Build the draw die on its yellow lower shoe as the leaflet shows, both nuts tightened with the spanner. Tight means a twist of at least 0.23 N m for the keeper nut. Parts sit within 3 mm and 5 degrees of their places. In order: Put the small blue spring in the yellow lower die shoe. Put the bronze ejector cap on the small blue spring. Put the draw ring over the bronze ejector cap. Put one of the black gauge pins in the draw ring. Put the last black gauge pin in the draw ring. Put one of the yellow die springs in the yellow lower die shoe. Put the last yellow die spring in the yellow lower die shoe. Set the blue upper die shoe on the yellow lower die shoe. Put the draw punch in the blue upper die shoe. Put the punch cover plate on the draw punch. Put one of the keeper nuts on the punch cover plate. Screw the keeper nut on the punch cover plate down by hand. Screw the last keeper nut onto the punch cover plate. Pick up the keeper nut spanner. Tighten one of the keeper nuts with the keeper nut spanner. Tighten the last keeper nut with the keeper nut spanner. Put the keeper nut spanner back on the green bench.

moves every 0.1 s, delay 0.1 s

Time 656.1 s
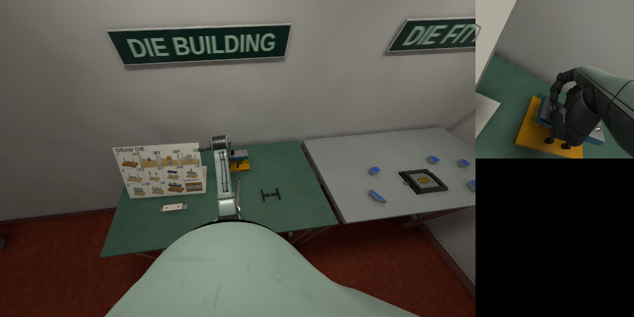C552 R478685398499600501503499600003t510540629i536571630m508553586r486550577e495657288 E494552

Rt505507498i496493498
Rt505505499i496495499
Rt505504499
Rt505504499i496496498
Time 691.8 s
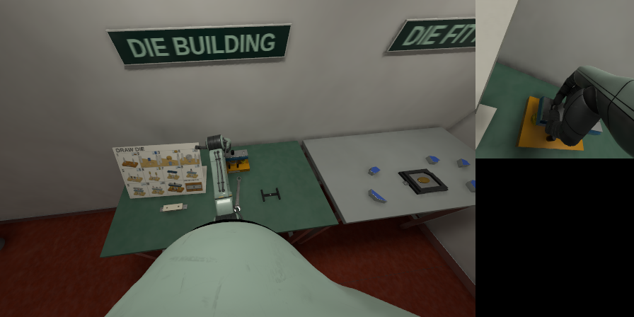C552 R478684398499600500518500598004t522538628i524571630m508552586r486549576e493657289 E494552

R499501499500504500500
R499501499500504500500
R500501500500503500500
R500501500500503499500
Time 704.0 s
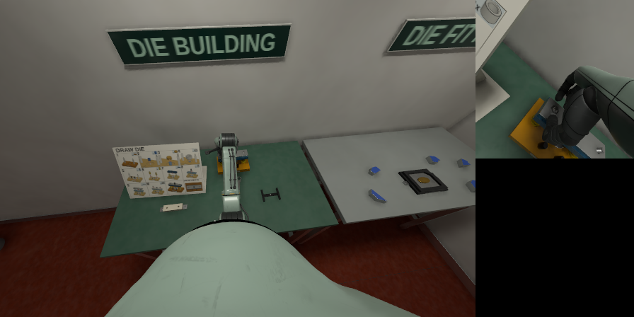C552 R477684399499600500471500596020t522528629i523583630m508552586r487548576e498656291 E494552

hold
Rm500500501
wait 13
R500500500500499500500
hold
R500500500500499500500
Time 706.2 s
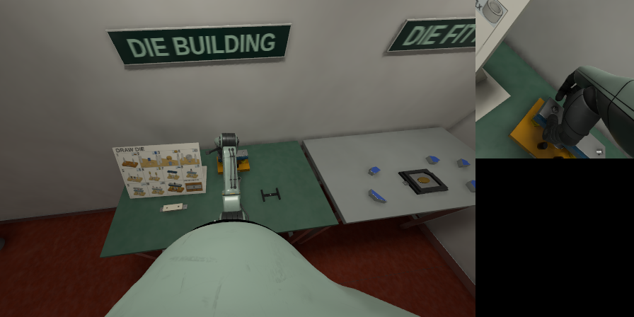C552 R477684399499600500469500595019t522529629i523583630m508552589r487548579e498656291 E494552

hold
R500499500500499500500
hold
R500500500500499500500
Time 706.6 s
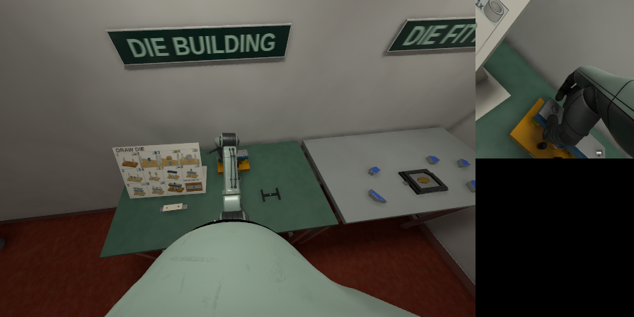C552 R477684399500600500467500595019t522529629i523583630m508552589r487548579e498656291 E494552

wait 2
Rt501502500i500499500
Rt501501500
Rt500503499i500497499m500500498r500500499
Rt500501500i500499500m500500501r500500501
Rt500499500m500500501
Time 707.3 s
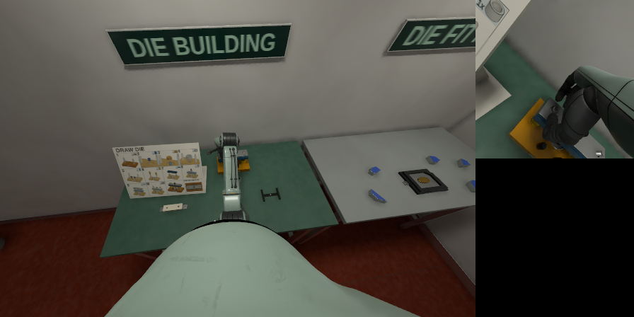C552 R477684399500600500467500594016t522531628i523581630m508552589r487548579e498656291 E494552

Rt500502500i500498500m500500499r500500499
Rt500501500i500499500m500501500r500501500
Rr500500499
R500498500t500503499i500497499m500500499r500500499
R500490500t500499500i500500501m500500501r500500501
R500481497500499500500t500502500i500498500m500500499r500500499
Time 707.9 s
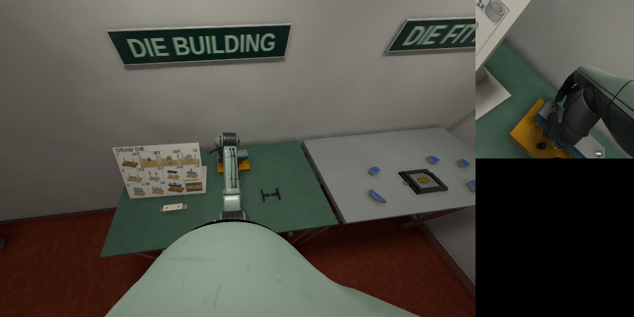C552 R477683399500600500467500594013t522534628i523579630m508553588r487548579e498656292 E494552

R499482488500494500500t500499501i500501501m500500501r500500501
R499489477500489500500
R499497468500485500500
R498502464499483500500
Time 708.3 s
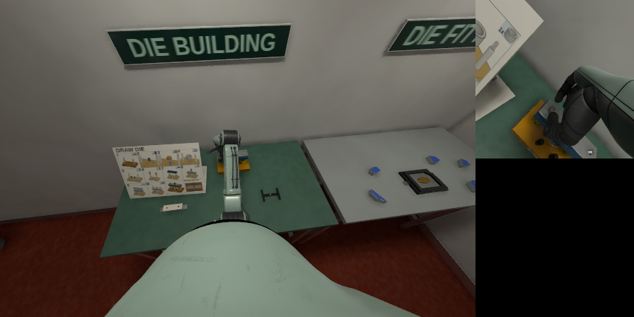C552 R477677392500600501456499590014t522533629i523579631m508553589r487548579e499658288 E494552

R498507462499482500500
R498510462499481500500
R498512462499481501500
R497513462499482501500
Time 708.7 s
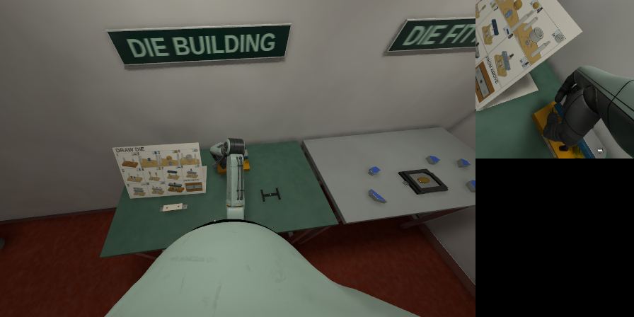C552 R476679377500600501436499576014t522533629i523579631m508553589r487549580e501661280 E494552

R497514462499482500500
R498514462499481500500
R498515462498481500500
R498515462498482500500
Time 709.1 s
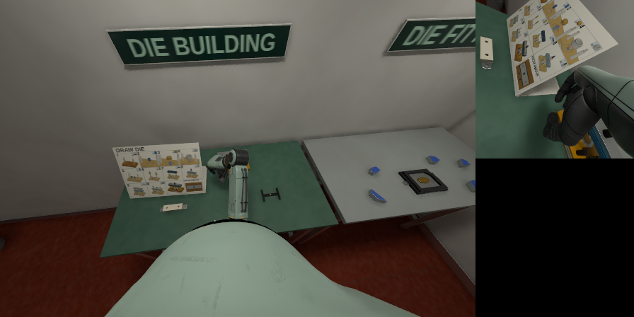C552 R475686358500600501415499552014t522533629i523579631m508553589r487549580e502665267 E494552

R498516461499482500500
R497517461499481500500
R497518461499481500500
R498518462499482500500
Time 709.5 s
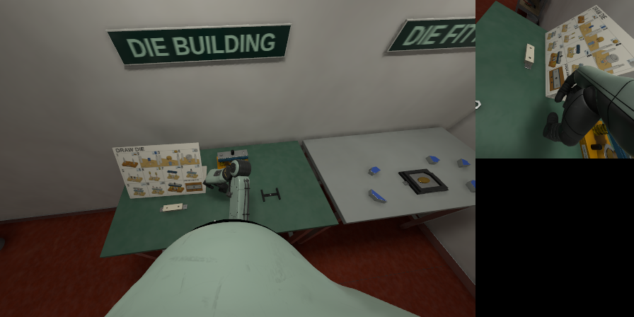C552 R474693341500600501404500526014t522533629i523579631m508553589r487549580e502667257 E494552

R498519462499482500500
R498519462499482500500
R498521462499482500500
R497522464499482500500
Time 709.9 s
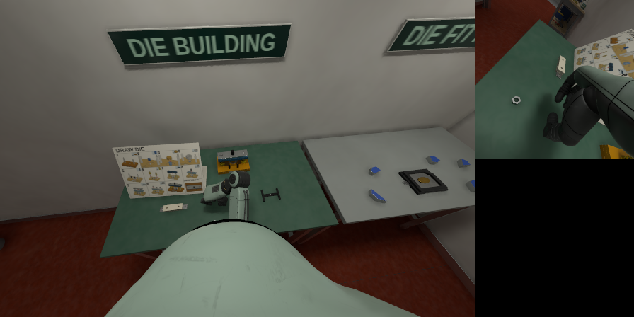C552 R473701324500600501400500499014t522533629i523579631m508553589r487549580e501668246 E494552

R498521471499486500500
R499518480499490500500
R499511490
hold
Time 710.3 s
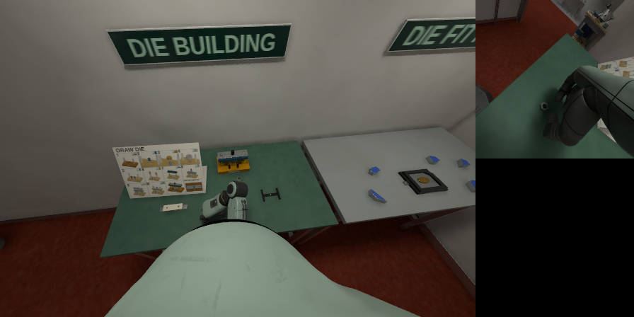C552 R472710313500600500402500480014t522533629i523579631m508553589r487549580e501668240 E494552

R500500500500500500500
hold
R500500499
R501501495
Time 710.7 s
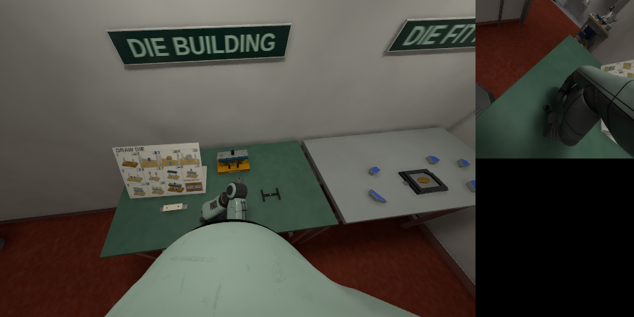C552 R472710312500600500402500479014t522533629i523579631m508553589r487549580e501668239 E494552

R501502492
R501504493
R501506497
R500508499
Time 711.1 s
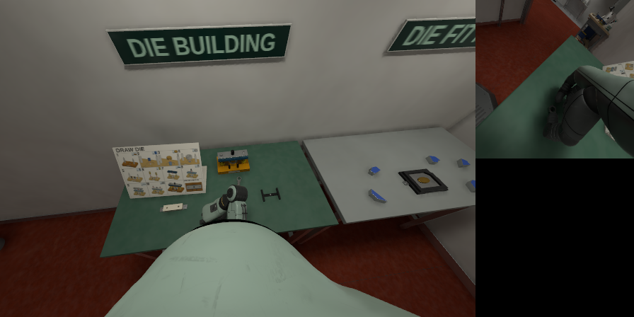C552 R473712310500600500402500480014t522533629i523579631m508553589r487549580e501668237 E494552

R500508500
hold
hold
Rt500502500i500499501
R500501500t500505500i500495501
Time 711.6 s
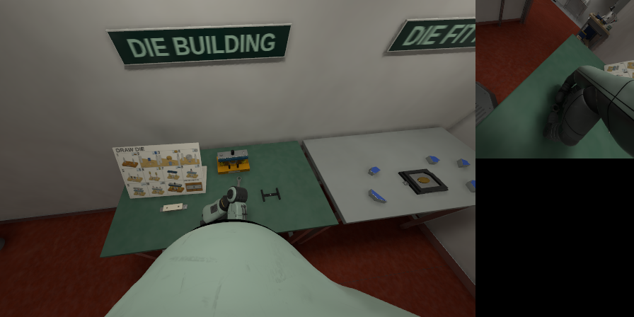C552 R473714310500600500402500480014t522533629i523579630m508553589r487549580e501668236 E494552

Ri500495500
Ri501495500
Ri501495500
Rt500502500
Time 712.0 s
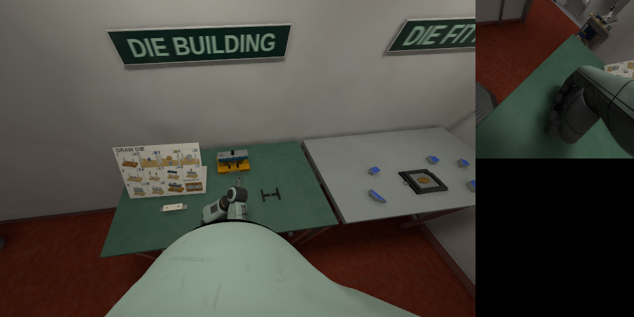C552 R473714310500600500402500480007t522537629i524574630m508553589r487549580e501668236 E494552

R500501500t500502500i500496501
R500502500t500499499i499500500
Rt500501498i500498499m500500497r500500497
Rm500500496r500500496
R501501500t500504499i500497500
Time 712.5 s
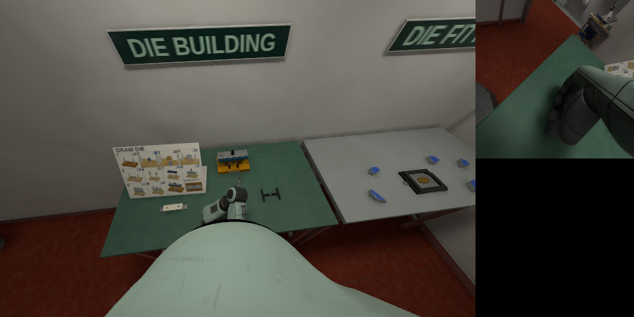C552 R473714310500600500402500480005t522538628i524571630m508553588r487549578e501668236 E494552

Rm500500496r500500497
Rm500500496r500500497
R500501500i501496499m500500496r500500497
Rt501504499m500500496r500501497
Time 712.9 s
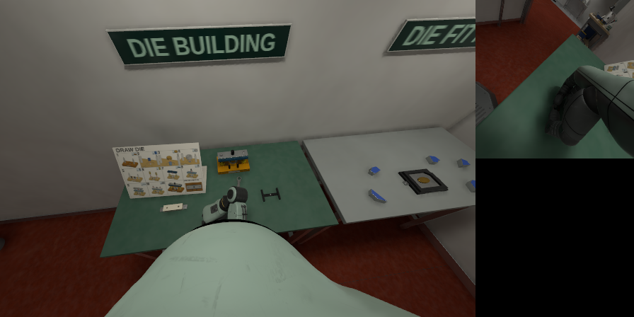C552 R473714310500600500402500480004t522538628i524570630m508553583r487549574e501668236 E494552

Rm500500496r500501497
R500497500
R500493500m500501498r500501498
R500491500
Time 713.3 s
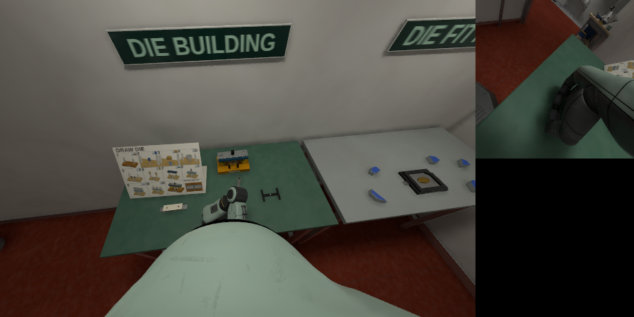C552 R473713310500600500402500480004t522539628i525570630m508553578r487550571e501668236 E494552

R500490500
R500489501
R502488504500501500500
R506485514500505500500
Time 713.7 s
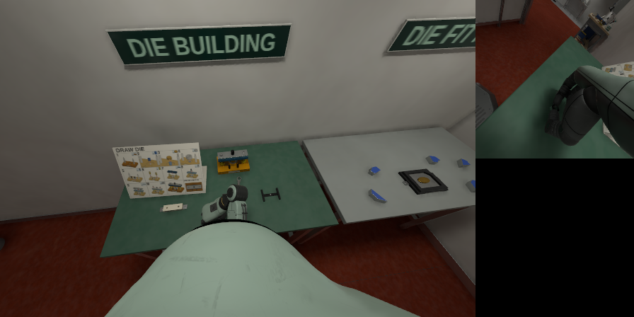C552 R473708310500600500402500480004t523539628i525570631m508554577r487550569e501668238 E494552

R511482527500510500500
R515481537499514500500
R518482543499516500500
R519482545500517500500
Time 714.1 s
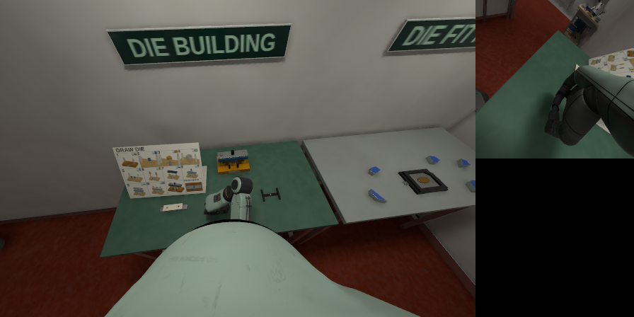C552 R478700323500600499400500497004t523539628i525570631m508554577r487550569e502668250 E494552

R519483545501517500500
R519485545501517500500
R519485545500518499500
R519486546500518499500
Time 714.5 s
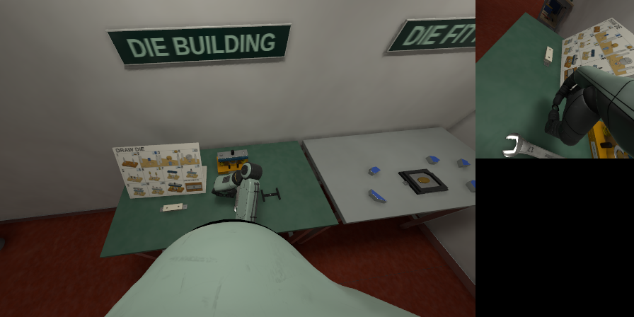C552 R487693343499600499403499523004t523539628i525570631m508554577r487550569e505666264 E494552

R519486547501517499500
R519487546501517499500
R519487546501518500500
R519488546502518500500
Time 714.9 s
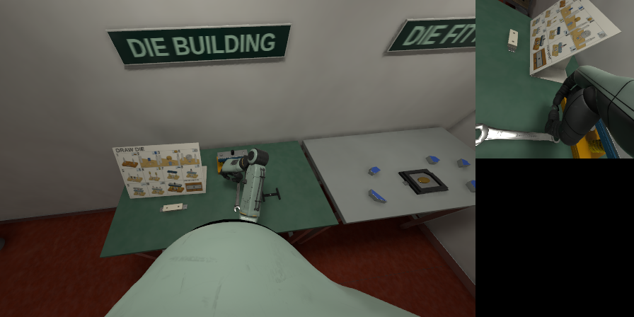C552 R495687364499600498412500548004t523539628i525570631m508554577r487550569e509661278 E494552

R519488546501518499500
R519489546501517499500
R519491546502517499500
R519492546502518499500
